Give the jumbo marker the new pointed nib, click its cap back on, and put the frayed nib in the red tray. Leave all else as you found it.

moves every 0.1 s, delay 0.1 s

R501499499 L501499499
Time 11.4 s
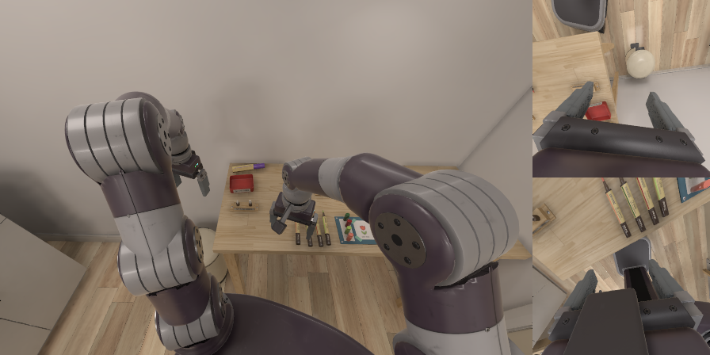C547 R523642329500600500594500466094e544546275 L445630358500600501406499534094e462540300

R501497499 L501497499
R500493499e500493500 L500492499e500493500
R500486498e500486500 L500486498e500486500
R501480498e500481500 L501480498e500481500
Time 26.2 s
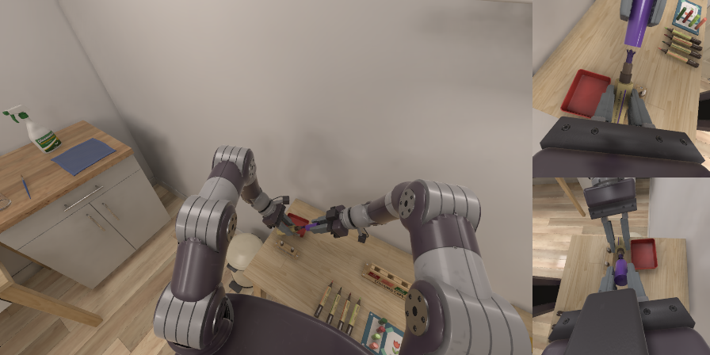C547 R548676350438575523534499594023e574575299 L529692357567571477466500406026e484589341

R507520497494500484500
R507522497494500483500
R507521497494500483500
R507521496494500483500
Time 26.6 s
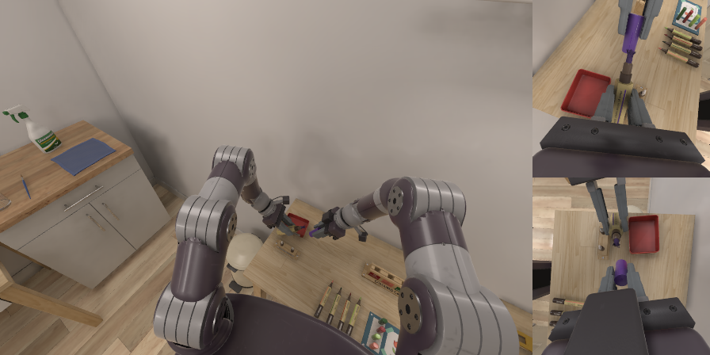C547 R551685349457589515533500594023e570575301 L529692357567571477466500406026e484589341

R507521496494500483500
R507520496495500482500
R508520497495500483500
R507520497495500484500
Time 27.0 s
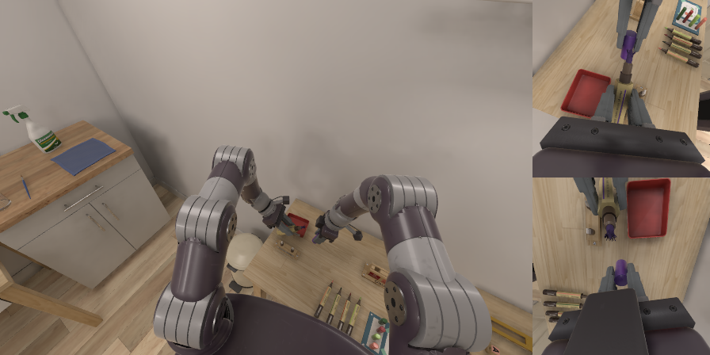C547 R554694348481598507533500594023e563578306 L529692357567571477466500406026e484589341

R506520497496500486500
R505519497497500490500
R503518497498500494500
R502513498
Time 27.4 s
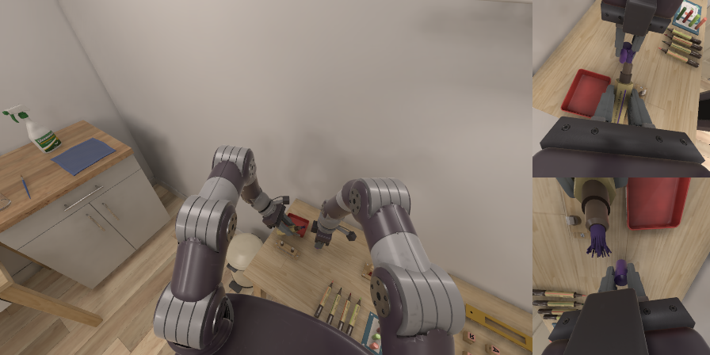C547 R557703347499600501533500594023e557584310 L529692357567571477466500406026e484589341

R501508499
R500504499
R500501498500500500521
hold
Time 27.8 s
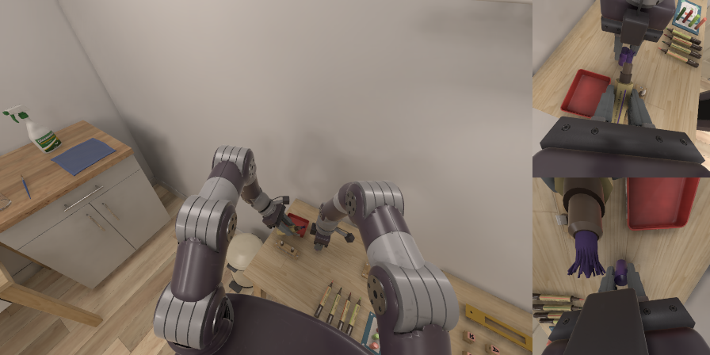C547 R557706347500600500533500594028e557588312 L529692357567571477466501406026e484589341

hold
R500499499
hold
hold
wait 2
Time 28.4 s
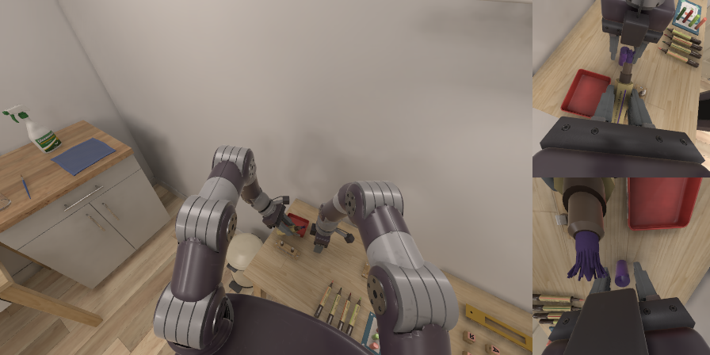C547 R557706347500600500533500594044e557588312 L529692357567571476466500406026e484589341

R501499499
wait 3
R501492499
R500484499501500501500
R498477499501500503500
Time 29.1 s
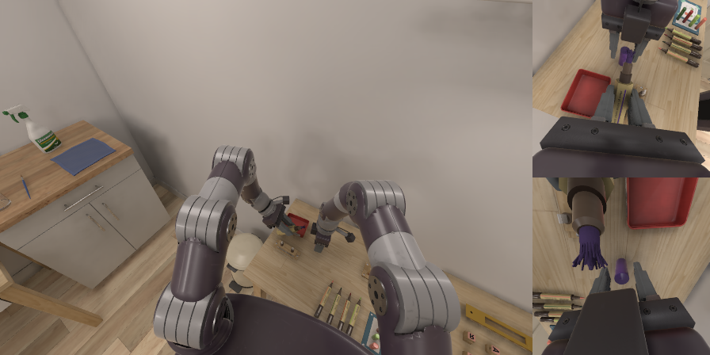C547 R557704347500600500533500595044e557587311 L529692357567571476466500406026e484589341

R496472500502500506500
R493474501503500511500
R491480502505500515500
R490483503506500517500
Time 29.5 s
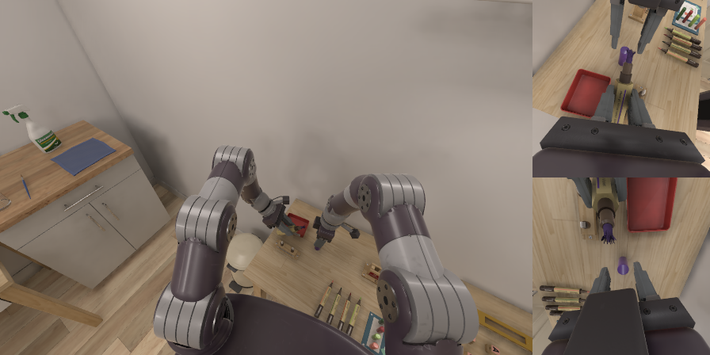C547 R555694347488599505533500594044e559578308 L529692357567571476466500406026e484589341

R490484503506500517490
R489483503506500518500
R489483503506500518500e514498496
R489482503506500518500e514500497
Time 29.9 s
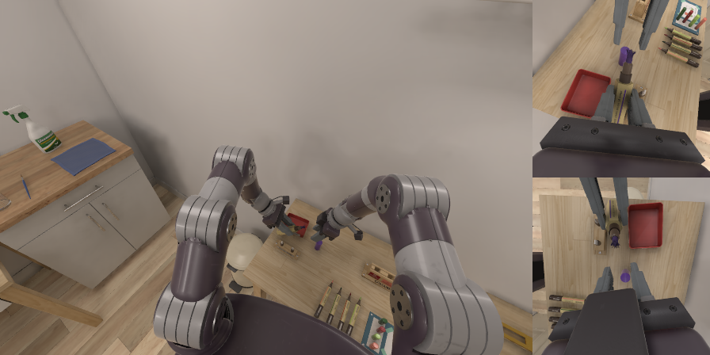C547 R550687349463592513533500594034e565575304 L529692357567571476466500406026e484589341

R489483503506500518500e514502498
R489484503506500517500
R489485503506500516500
R487494504505500513500
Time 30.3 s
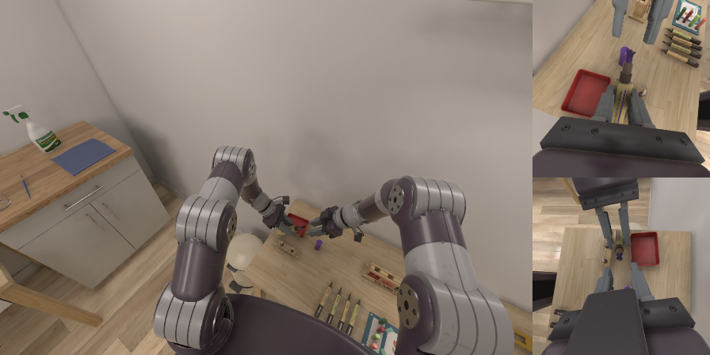C547 R545680351442578521533500594034e571575302 L529693357567571476466500406026e484590341

R485502505503501509500
R487507503502500504500
R490507501
R495504500
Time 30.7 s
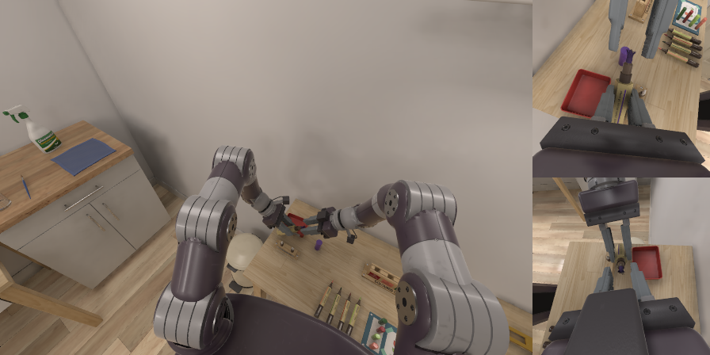C547 R540681353434571524533499594034e571580304 L529693357567571477466500406026e484590341

hold
hold
hold
R497501500
R495504501
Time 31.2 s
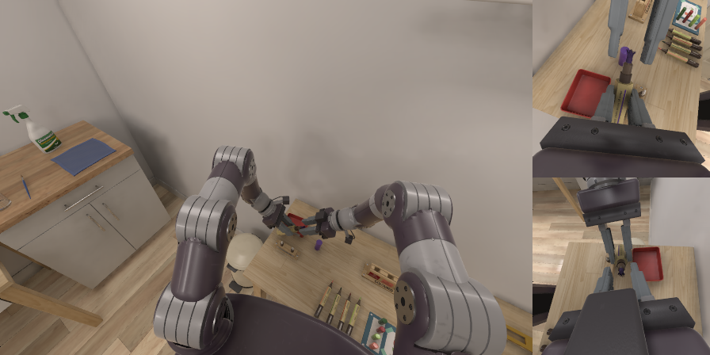C547 R539682353434571524533499594034e570581304 L529693357567571477466500406026e484590341

R494505501
R495504501
R497502500
hold
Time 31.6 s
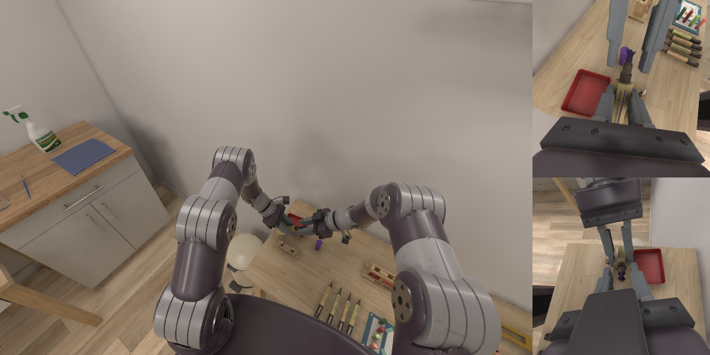C547 R537684354434571524533499594034e569583306 L529693357567571476466500406026e484590341

hold
R500500498500500501466
hold
R500499499
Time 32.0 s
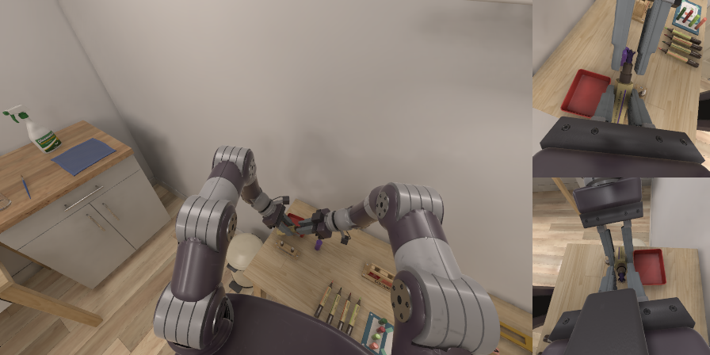C547 R536685354433570524534499594013e569583306 L529693357567571476466500406026e484590341

hold
hold
R502497498
R505494497
R509490496500500499500
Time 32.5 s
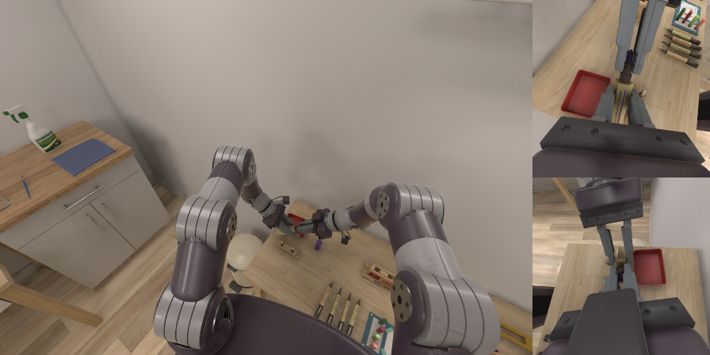C547 R537684354433570524533499594013e569583306 L530692357567571476466501406026e484590341

R513487497
R512492506499501497500
R509500515497501493500 L499499499
R502512525496500489500 L496500503500500502500
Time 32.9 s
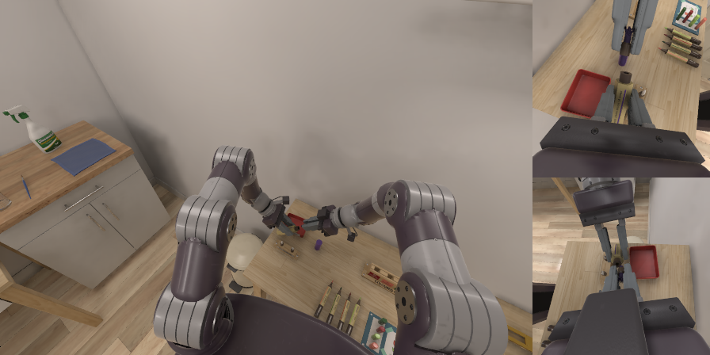C547 R541681356436573524534499594013e571580304 L529692357567571477466501406026e484590341

R494523531496500487500 L493500507501500504500
R488531530496501486500 L487500513502500507500
R485532525497501486500 L481501517504500509500
R487524518498501489500 L478501519504500510500
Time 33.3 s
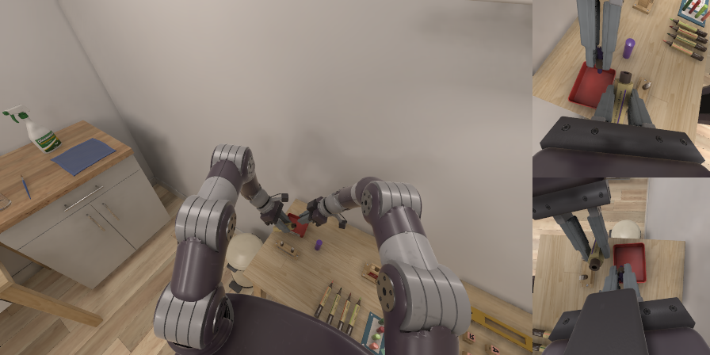C547 R539692368451585518534500594013e565588311 L525693361561576478466500406026e483589341

R492515511499501493500 L479500519504500511500
R496507505500501496500 L485500514503500509500
R499502500 L491500508502500505500
L496500503501500503500
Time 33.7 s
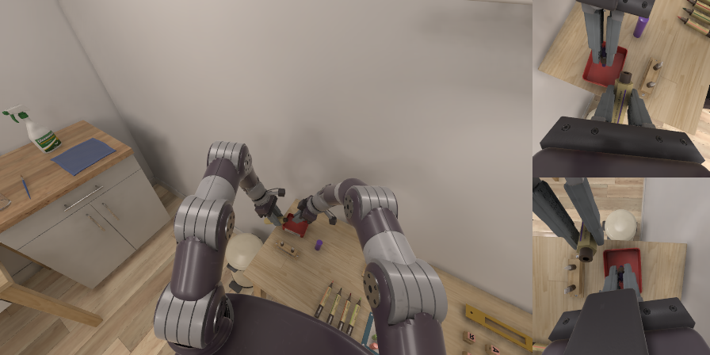C547 R536698372459590517535498594013e559595315 L517694369550584482466500406026e481587342

L499499501501500501500
hold
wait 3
L501499498
L502498497
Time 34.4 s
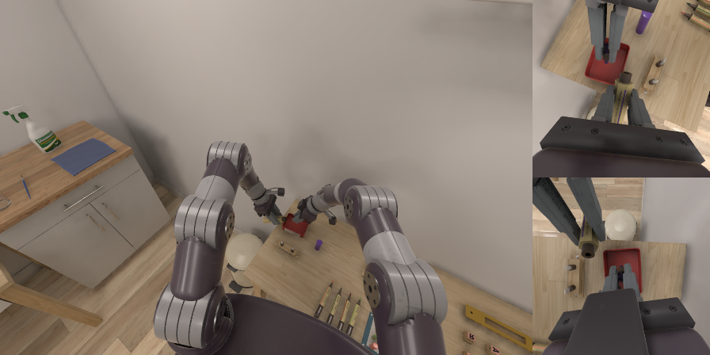C547 R536698372459590517535498594013e558595315 L516694370549585483466500406026e481587342

hold
hold
hold
R500504499
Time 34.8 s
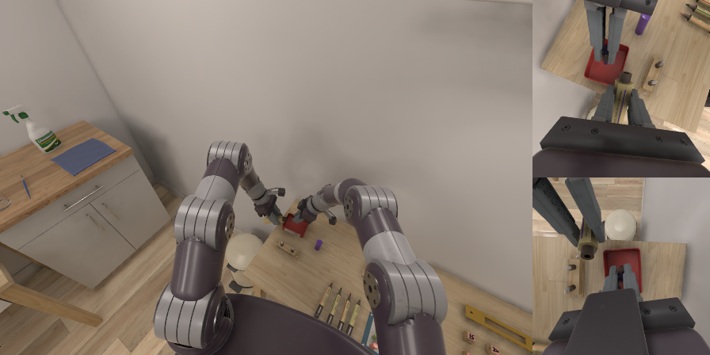C547 R536698372459590517535498594013e558595315 L517693369549585483466500406026e481586342

R500510499 L500499499
R500516499
R500518499
R500516499
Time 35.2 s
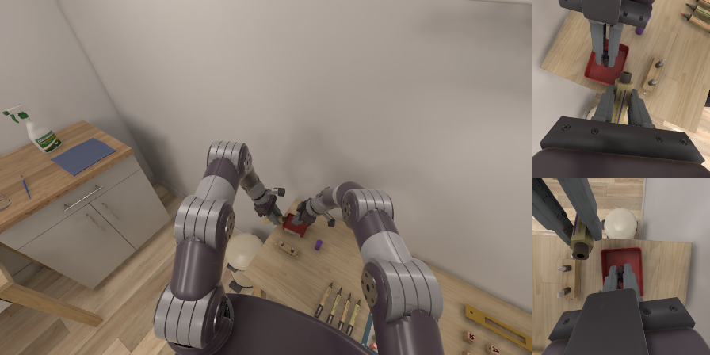C547 R536703373459590516535498594013e558599315 L517693369549585483466500406026e481586342

R500510499
hold
R501500498500500500519
hold
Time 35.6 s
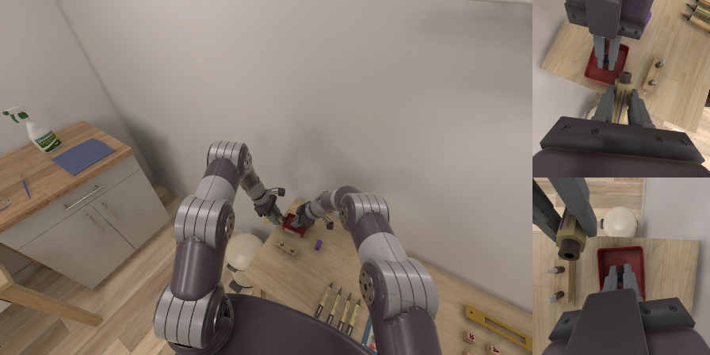C547 R536707373459590517535498594015e558603316 L517693369549585483466500406026e481586342

hold
R500499499
hold
hold
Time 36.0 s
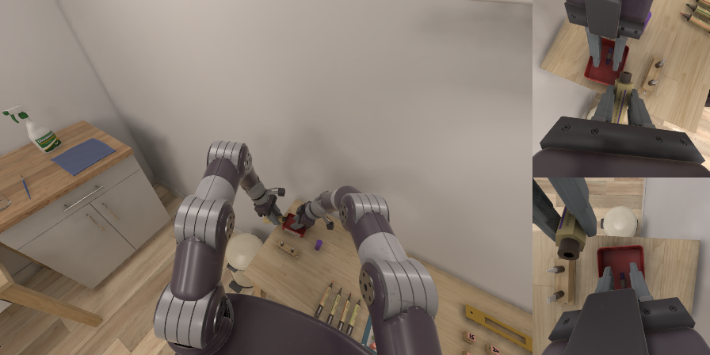C547 R536707373459590517535498594032e558603316 L517693369549585483466500406026e481586342

R500492499
R500484498
R499476492499500498500
R498471486498500495500
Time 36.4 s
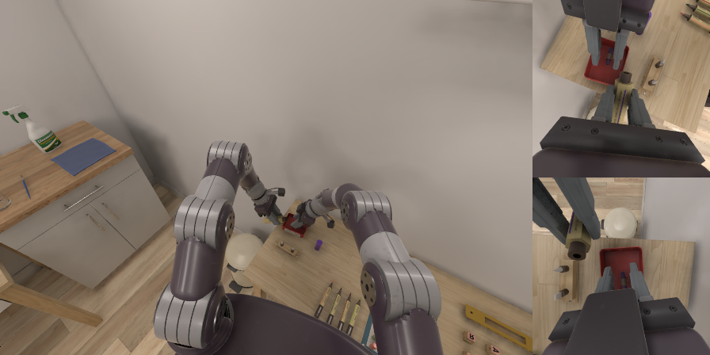C547 R536703372460590517535498594032e558601316 L517693369549585483466500406026e481586342

R495473476496499491500
R492480468495499487500
R487490466494500485500
R482499467493500484500
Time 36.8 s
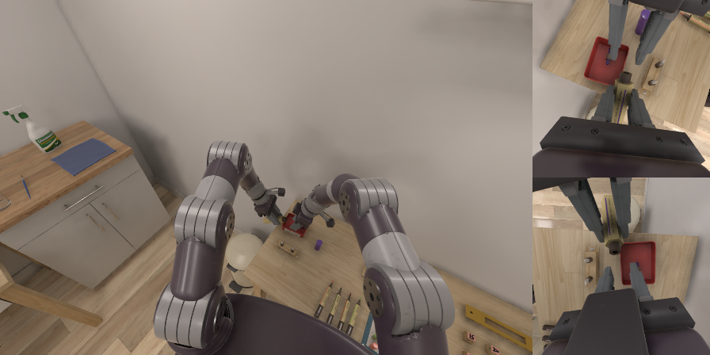C547 R533693362474596511534498594032e553586311 L517693369549585483466500406026e481586342

R478506471493499484500
R477510475494499486500
R482509482496500489500
R488505488497500493500
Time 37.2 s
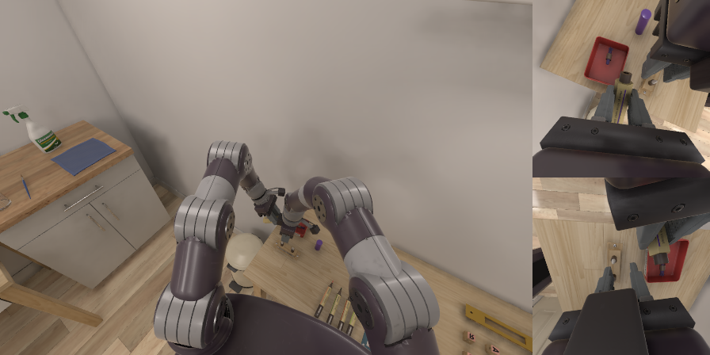C547 R523696350495600502533499594032e539583308 L517693369549585483466500406026e482586342

R494502493
R499500497
R501500499500500500500
R501499499
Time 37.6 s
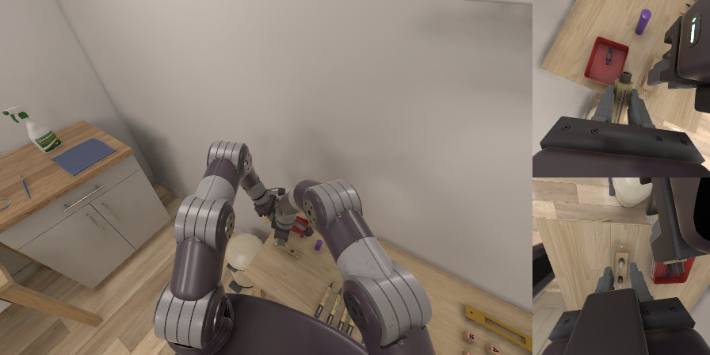C547 R521697348500600500533500594032e534584307 L517693369549585483466500406026e482586342

hold
hold
hold
R500504499
R500510499
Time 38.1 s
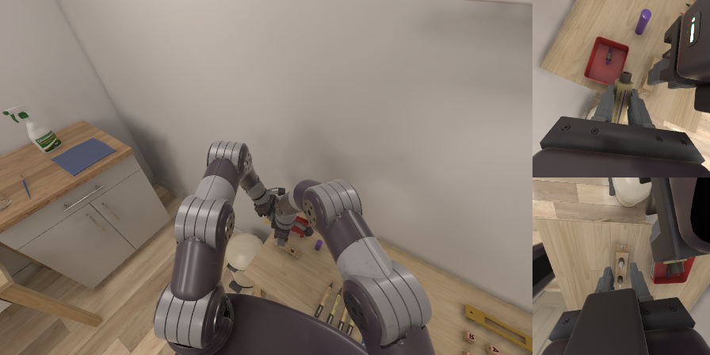C547 R521697349500600500533500594032e534585307 L517693369549585483466500406026e482586342

R500517499
R500521500
R500517499
R500510499
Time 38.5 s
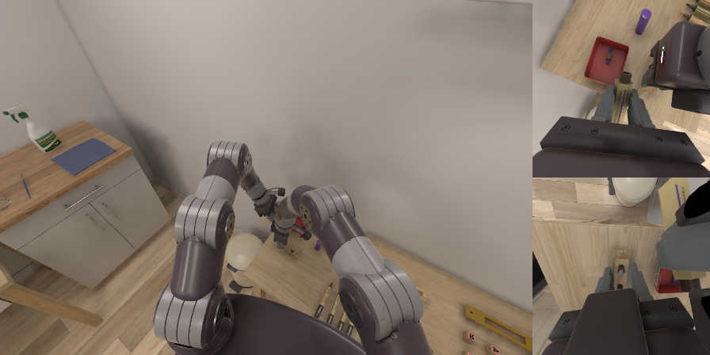C547 R521706349500600500533500594032e533591309 L517693369549585483466500406026e482586342

R500504499
R501501498
hold
R501499499500500500469
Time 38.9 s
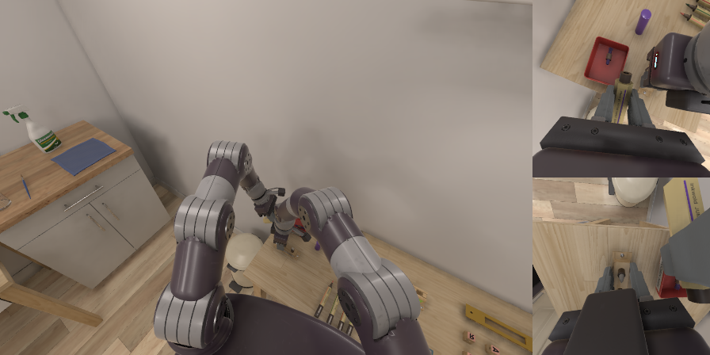C547 R521708349500600500533500594032e533593310 L517693369549585483466500406026e482586342

hold
hold
hold
hold
R500495498
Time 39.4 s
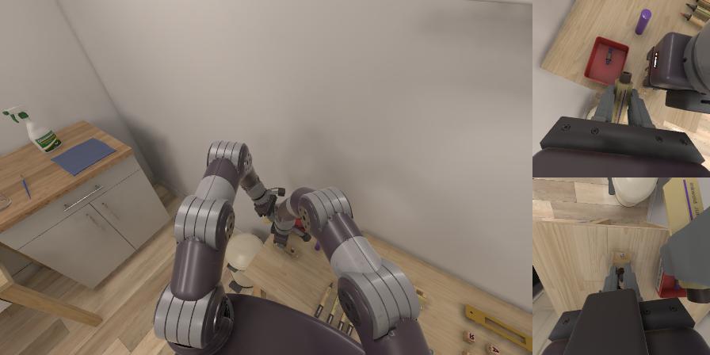C547 R521708349500600500533500594013e533593310 L517693369549585483466500406026e482586342

R501489499
R502482499501500501500
R504478499501500504500
R508478499502500508500
